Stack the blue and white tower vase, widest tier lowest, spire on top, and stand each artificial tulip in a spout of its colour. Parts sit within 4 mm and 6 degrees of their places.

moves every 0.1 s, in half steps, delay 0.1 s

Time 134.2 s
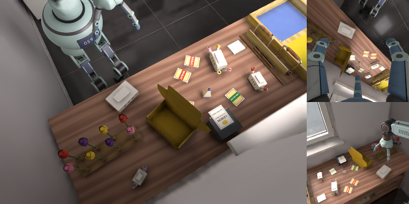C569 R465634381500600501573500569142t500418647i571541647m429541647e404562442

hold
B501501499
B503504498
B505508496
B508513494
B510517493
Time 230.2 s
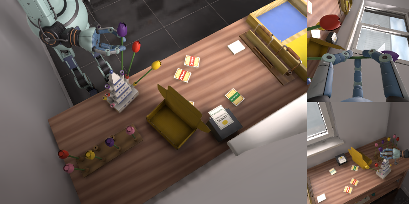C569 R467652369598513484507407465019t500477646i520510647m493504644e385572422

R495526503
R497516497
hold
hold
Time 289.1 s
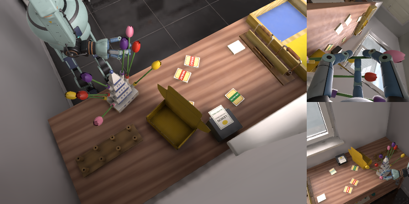C569 R466698396598521505520403513019t500477646i520511647m493504644e401597398

R500500500
hold
R501502498
R499506496
R497510491
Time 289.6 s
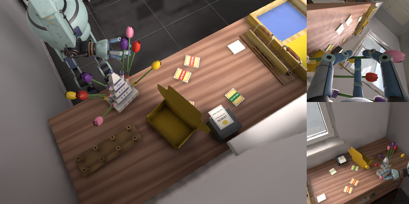C569 R466698396598521505521403513019t500477646i520511647m493504644e401598398

R496514486
R497518484
R495524482
R495530477
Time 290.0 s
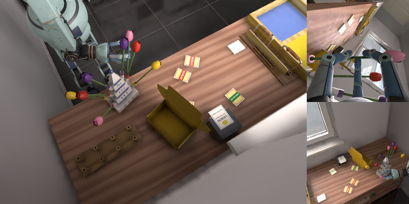C569 R465703392598521505520403513019t500477646i520511647m493504644e401602394

R495530477
R495526477
R495518484
R497512491
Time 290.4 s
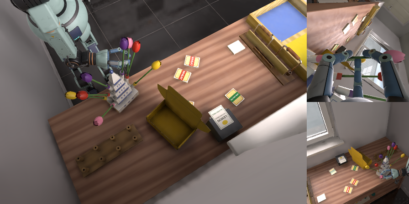C569 R464708388598521505520403513019t500477646i520511647m493504644e400608390

hold
hold
hold
Rm497501500
hold
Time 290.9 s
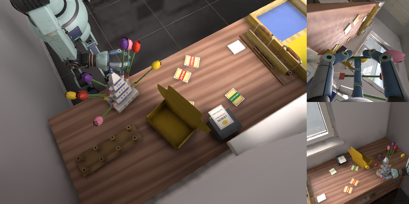C569 R464709387598521505521403513019t500477646i520511647m493504644e400609390

hold
Rm498502500
Rm498502500
Rm498502500
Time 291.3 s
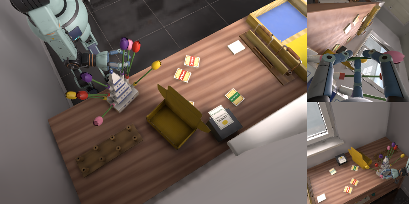C569 R464709387598521505521403513021t500478646i519511647m490505644e400609390

Rm497501500
Rm497501500
Rm497501500
Rm498502500
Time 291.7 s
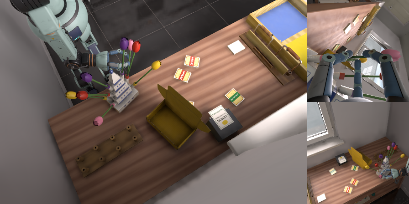C569 R464709387598521505521403513023t500478646i519511647m487507644e400609390

Rm498502500
Rm498502500
R498500499t500494500i506503500m490506503
R487500502t500482500i516509500m480511503
R473500506t500480500i518510500m479512502
